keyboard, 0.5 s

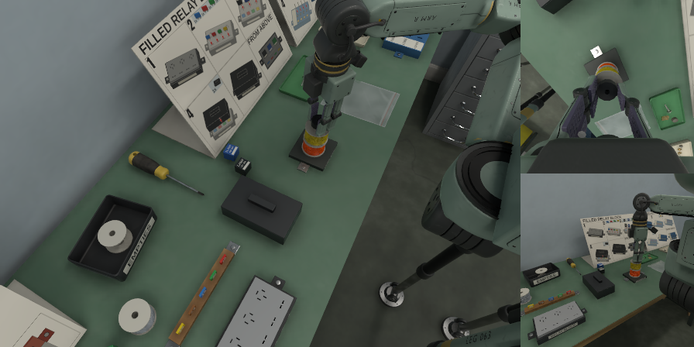R 122 577 494, 0 100 0, -56 0 83, 32. Base. Camera 694, -1 85 53, 100 1 0

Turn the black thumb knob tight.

> q37 z15
